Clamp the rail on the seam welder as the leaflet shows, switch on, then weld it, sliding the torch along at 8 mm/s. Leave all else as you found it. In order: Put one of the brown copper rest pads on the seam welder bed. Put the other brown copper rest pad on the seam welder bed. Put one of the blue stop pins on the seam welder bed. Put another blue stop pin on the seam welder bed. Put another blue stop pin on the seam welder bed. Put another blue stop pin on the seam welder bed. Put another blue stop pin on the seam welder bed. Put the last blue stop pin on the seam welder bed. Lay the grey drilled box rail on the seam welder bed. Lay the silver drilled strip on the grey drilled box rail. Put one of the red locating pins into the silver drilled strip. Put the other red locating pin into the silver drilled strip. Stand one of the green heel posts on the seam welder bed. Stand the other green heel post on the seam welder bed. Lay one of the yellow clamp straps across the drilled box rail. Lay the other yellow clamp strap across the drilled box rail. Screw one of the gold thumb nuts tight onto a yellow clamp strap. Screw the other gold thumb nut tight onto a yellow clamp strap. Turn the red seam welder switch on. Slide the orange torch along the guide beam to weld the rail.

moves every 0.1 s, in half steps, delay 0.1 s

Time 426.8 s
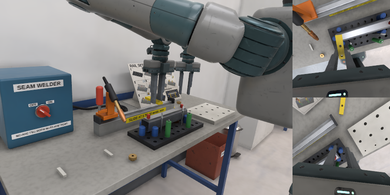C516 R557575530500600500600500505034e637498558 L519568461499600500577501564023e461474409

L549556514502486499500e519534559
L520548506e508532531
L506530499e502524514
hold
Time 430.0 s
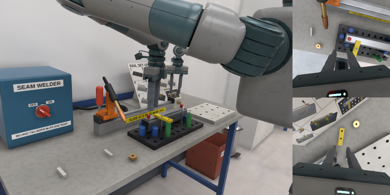C516 R550589575500600499600500505039e632506558 L507571452500600500536500593038e455475391

R494580538 L466522474
R495574522 L485526487498492501500
R498566510
R501542502
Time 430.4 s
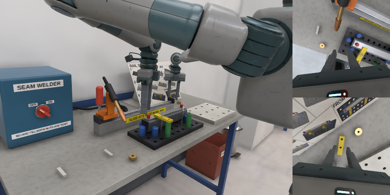C516 R549600580500600499600500505039e629511557 L503574449500600500527500596038e453477386

hold
hold
hold
hold
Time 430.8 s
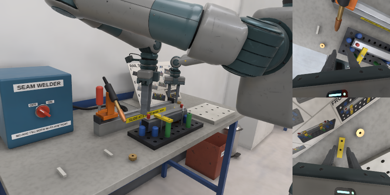C516 R549604580500600500600500505039e628514557 L503575449500600500527500596038e453478387

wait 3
R498498496
hold
hold
R501496497
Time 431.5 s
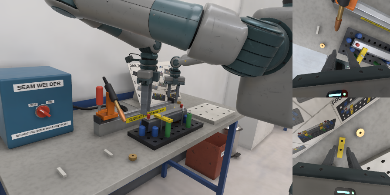C516 R549604580500600500600500505039e628514557 L503575449500600500527500596038e453478387

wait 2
R502512499
R502526499
R502536499
R499534498
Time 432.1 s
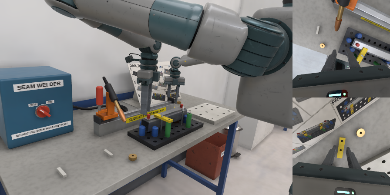C516 R549607580500600500600500505039e627516557 L503575449500600500527500596038e453478387

R499522498
hold
R501502497
hold
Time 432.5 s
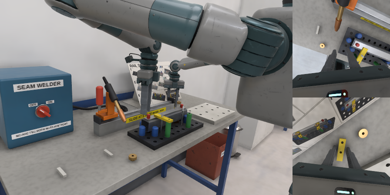C516 R549611580500600500600500505039e627517556 L503575449500600500527500596038e453478387

hold
R501498497500500500461
hold
hold
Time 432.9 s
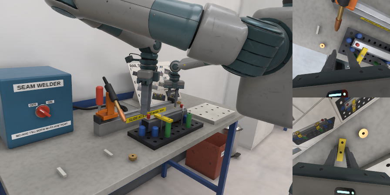C516 R549611580500600500600500505023e627517556 L503575449500600500527500596038e453478387

hold
R502490499
R502476499
R502452499
R501430497
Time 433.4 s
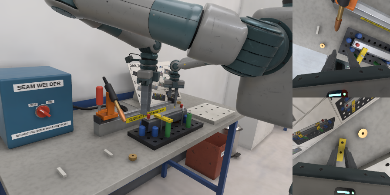C516 R549608580500600500600500505023e627516557 L503575449500600500527500596038e453478387

R500408496
R500386496
R501380488e511440504
R501390479e508444503
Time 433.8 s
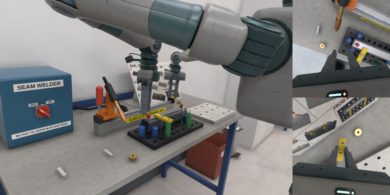C516 R549592580500600500600500505023e630508558 L503575449500600500527500596038e453478387

R503414470500506500500
R503438465500520500500
R502456462500532500500
R503468459500542500500
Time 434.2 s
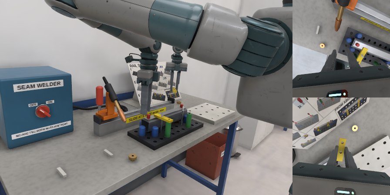C516 R549581576500600500600500499023e632502558 L503575449500600500527500596038e453478387

R503476454500546500500
R505482449500548500500
R505486445498548501500
R503488441498548501500
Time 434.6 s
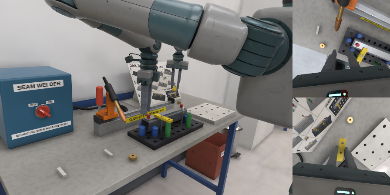C516 R549577568500600501596500473023e634500558 L503575449500600500527500596038e453478387

R504488438498548501500
R504490438499548498500
R504490438499548498500
R504490438500548500500e496492500
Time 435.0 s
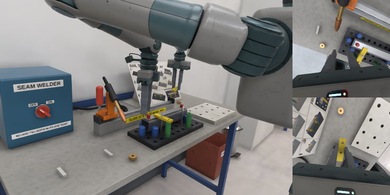C516 R550576558500600500583500445023e635500558 L503575449500600500527500596038e453478387

R504490438500548500500e493490499
R504490438498548501500 Le501496502
R504492438498548501500
R503490437498548501500
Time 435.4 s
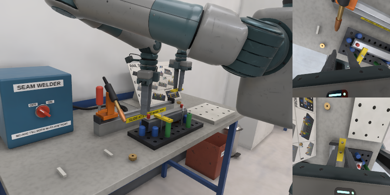C516 R551575548500600500565500424023e635498558 L503575449500600500527500596038e453477387

R503492437500548500500
R504492438500548500500
R504490438500548500500
R504490438498548501500
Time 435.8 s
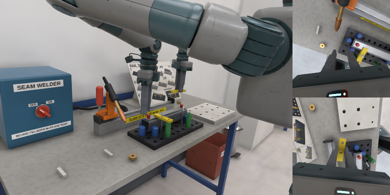C516 R551574538500600501542501409023e633497558 L503575449500600500527500596038e453477387

R504490438498548501500
R504490438500548500500
R504490438500548500500
R504490438500548500500
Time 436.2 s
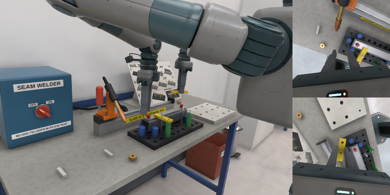C516 R551573529499600500519500402023e632497558 L503575449500600500527500596038e453477387

R504492438499548498500
R506492437497548499500
R506492437498548501500e471490494
R504490438500548500500e469490495
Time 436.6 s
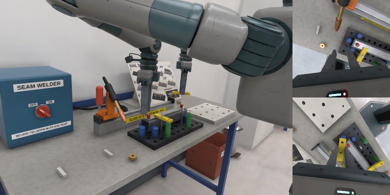C516 R552572519500600500491500400023e628496557 L503575449500600500527500596038e453477387

R504490438500548500500e466490494
R504490438500548500500
R504492438500548500500
R506492437500548500500
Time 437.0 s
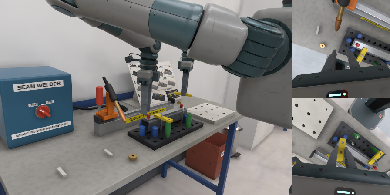C516 R552571510500600500464500407023e623494556 L503575449500600500527500596038e453477387

R505492440498548501500
R506494442498548501500
R504502447498544501500
R503514454500538500500
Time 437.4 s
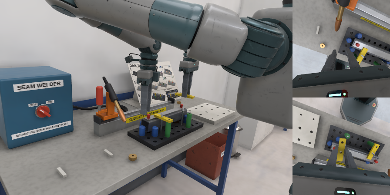C516 R553570500499600500440500420023e618494555 L503575449500600500527500596038e453477387

R503528465500526500500
R502542477
R503542488e488524499
R502528495500502500500
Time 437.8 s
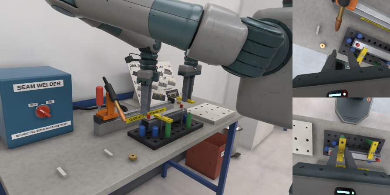C516 R553575495500600500429500429023e613496554 L503575449500600500527500596038e453477387

hold
L502500499
hold
hold
R502508499
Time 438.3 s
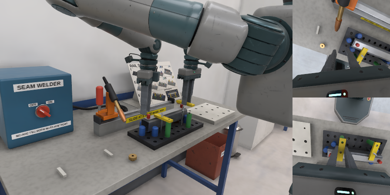C516 R553578494500600500429500430023e612498554 L503575449500600500527500596038e453477388

R500516500
R500522500
R500520500
R502520499
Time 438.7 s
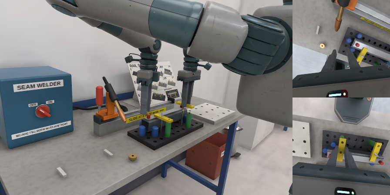C516 R553580495500600500429500430023e612500554 L503575449500600500527500596038e453477388

R502522499
R502524499
R501522497
R501522497
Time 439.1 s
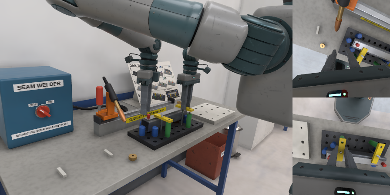C516 R553585495500600500429500430023e612503554 L503575449500600500527500596038e453477388

R501520497
R502514499
hold
hold
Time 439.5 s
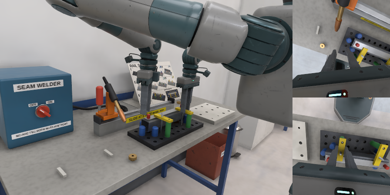C516 R553588495500600500429500430023e611505554 L503575449500600500527500596038e453477388

hold
R502500499500500500515 L496500482500500500507
R502496499 L491508462
R502474499 L481532436
R502446499 L475558414
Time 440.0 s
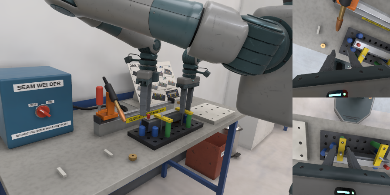C516 R553588495500600500429500430038e611506554 L502575447500600500527500596045e453477385

R502430508500494500500 L471578401
R503430521500484500500e522450505 L469586397
R506448541500472500500 L470588399
R509464562500462500500 L474586408e492584395
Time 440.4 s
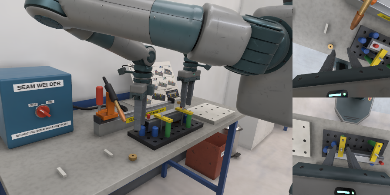C516 R553578497500600500433500426038e615498555 L497588430500600500527500596045e449489367

R511476574500454500500 L484578433
R511482579500450500500 L490566460
R511480579500450500500 L497542484
R511482579500450500500e554488507
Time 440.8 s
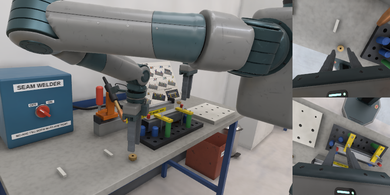C516 R554574507500600500450500413038e623496556 L494600420500600500527500596045e449498357

R511482579500450500500
R510484577502450499500
R510488573502450499500
R510494568503452501500
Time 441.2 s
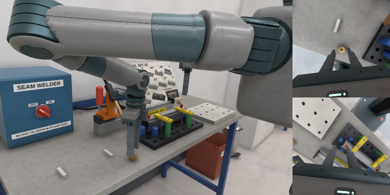C516 R556571520500600499477499403038e631495558 L493603420500600500527500596045e449500357

R509512551501466502500
R506528532
R504528514
R502516504502498499500
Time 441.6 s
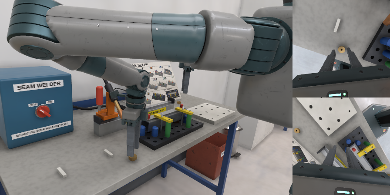C516 R557572529500600499498499400038e637496558 L493603420500600500527500596045e449500357

R500504500
hold
hold
hold
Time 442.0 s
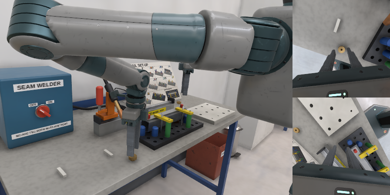C516 R557575530500600500499500400038e636497558 L493603420500600500527500596045e449500357

L503516501
L501532502
L500542500
L500540500503498501500
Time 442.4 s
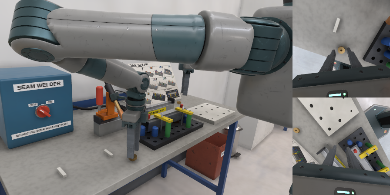C516 R557575530500600500499500400038e636497558 L493607420500600499527501596045e448503358

L502528499
hold
L502504499500500500500
hold
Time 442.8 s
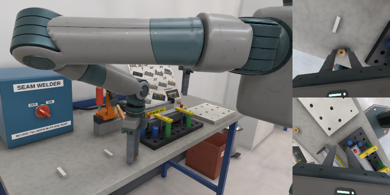C516 R557575530500600500499500400038e636497558 L493610420500600500526500597045e448505358

hold
hold
L502498499500500500460
L502498499500500500460
L502498499500500500460
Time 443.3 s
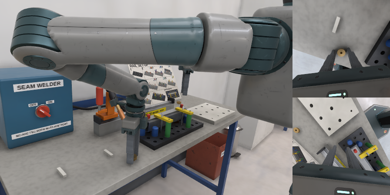C516 R557575530500600500499500400038e636497558 L493610420500600500526500596045e448505359

L502498499500500500490
L502490499500500500490
L502476499500500500490
L503458501
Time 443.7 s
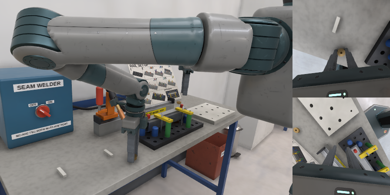C516 R557575530500600500499500400038e636497558 L493610420500600500526500596029e448505359

L505442502
Re498502501 L517434521500502500500e500458522
L532430549e499452569
L548432579500504500500
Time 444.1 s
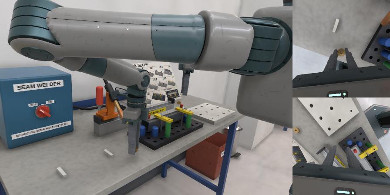C516 R557575530500600500499500400038e636497558 L494601422500600500527500596029e449501358

L559432596500506500500
L561434601500506500500
L563432601500506500500
L563432601500506500500e530452628
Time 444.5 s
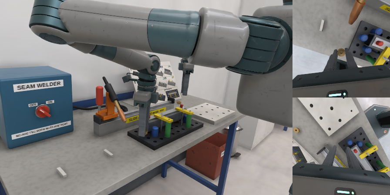C516 R557575530500600500499500400038e636497558 L504589439500600500530500595029e450492382

L565432600500506500500e533450621
L563432601502506499500e541452615
L564432602502506499500e545456609
L561444595502506499500e544466598
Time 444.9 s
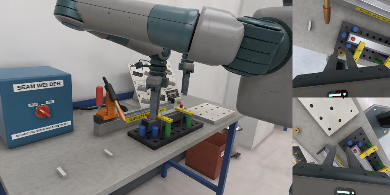C516 R557575530500600500499500400038e636497558 L513579454500600500533500595029e454485397

L553462583502506499500e540482585
L540488561e531498565
L523518535
L510530513
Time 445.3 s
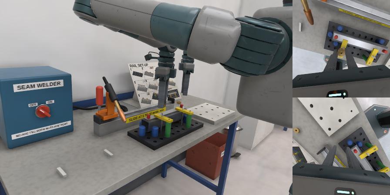C516 R557575530500600500499500400038e636497558 L522574468500600500535500594029e461480412

L503526501
hold
hold
hold
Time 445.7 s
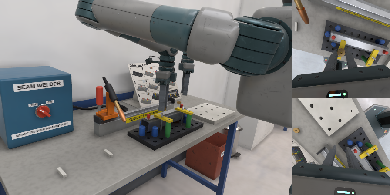C516 R557575530500600500499500400038e636497558 L522578469500600500535500594029e462483415

L501508497
L499516498
L499522498
L499522498
L501524497
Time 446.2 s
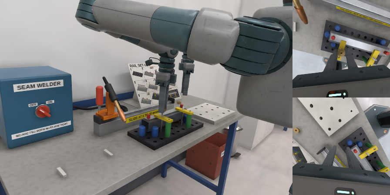C516 R557575530500600500499500400038e636497558 L522580469500600500535500594029e462486416

L501524497
L501518497
hold
hold
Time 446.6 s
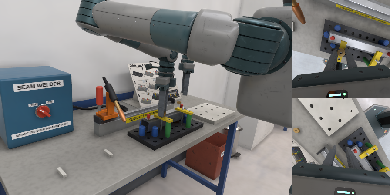C516 R557575530500600500499500400038e636497558 L522584469500600500535500594029e462488417

hold
L500502500500544500500
L500502500500588500500e501498502
L500502500500624500500
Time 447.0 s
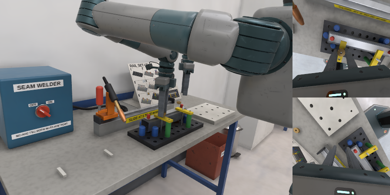C516 R557575530500600500499500400038e636497558 L522584469500600500552500585029e462488417

L499502498500636500500
L499502498503640501500e503496501
L499502498502640499500
L499502498500640500500
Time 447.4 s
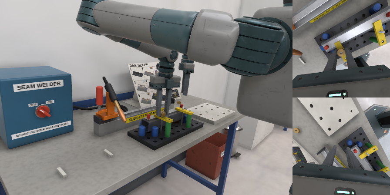C516 R557575530500600500499500400038e636497558 L522584469500600500594500534029e462487417

L499502498500640500500
L499502498501640502500e501496502
L499502498501640502500
L499502498501640502500
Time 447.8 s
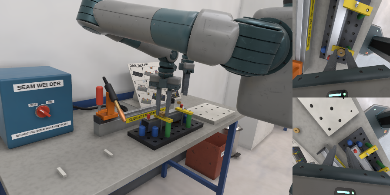C516 R557575530500600500499500400038e636497558 L522584469500600500590500457029e462487417

L499502498500640500500
L499502498500640500500e501498502
L499502498501642502500
L499502498501642502500
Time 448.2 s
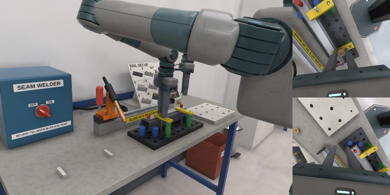C516 R557575530500600500499500400038e636497558 L523584469500600500533500405029e462486417

L497502499501642502500e500496500
L497502499500640500500
L497502499500640500500
L498502501502640499500e500502500
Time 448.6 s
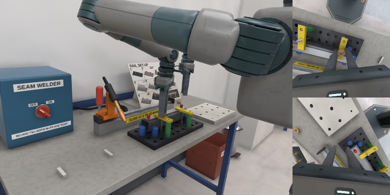C516 R557575530500600500499500400038e636497558 L523584469500600500455500411029e463485417

L498502501502640499500
L498502501502640499500
L498502501503640501500e500500500
L498502501503640501500
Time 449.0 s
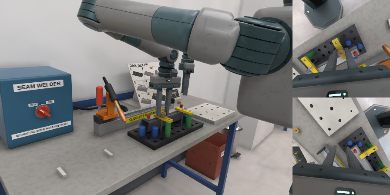C516 R557575530500600500499500400038e636497558 L522584468500600500405500469029e463485417

L500502500503640501500
L500502500500642500500e501498502
L500502500500634500500
L500502500500598500500
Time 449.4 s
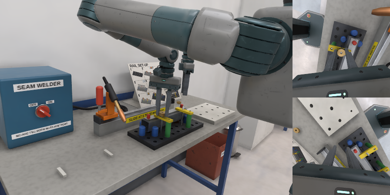C516 R557575530500600500499500400038e636497558 L522584469500600500411500546029e463484417

hold
hold
hold
hold
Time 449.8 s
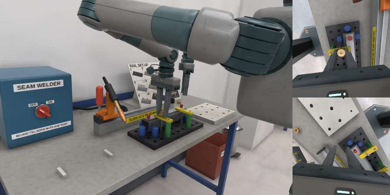C516 R557575530500600500499500400038e636497558 L522584469500600500431500572029e463484418

hold
L500498500500502500510
L500494500500494500500
L501494497500454500500
L501494497502410499500e502494499
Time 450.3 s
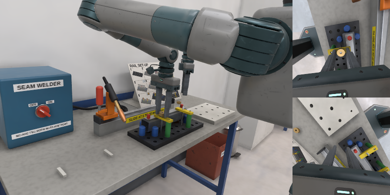C516 R557575530500600500499500400038e636497558 L522584469500600500431500572039e463484418

L502496495502374499500
L501498497500360500500
L501498497500356500500
L499498498500356500500
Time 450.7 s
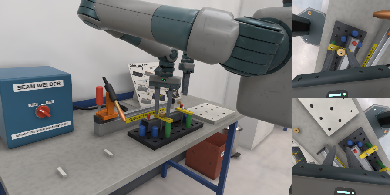C516 R557575530500600500499500400038e636497558 L522584469500600500402500521039e463483417

L501498497500356500500e501504502
L501498497500356500500
L501498497500354500500
L501500497500354500500e501502502
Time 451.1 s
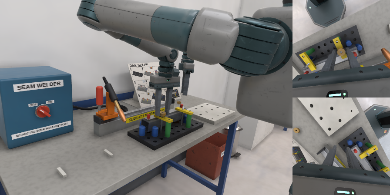C516 R557575530500600500499500400038e636497558 L522584469500600500418500443039e463484417

L501500497500354500500
L501500497500356500500
L501498497500356500500e501504502
L501498497500356500500
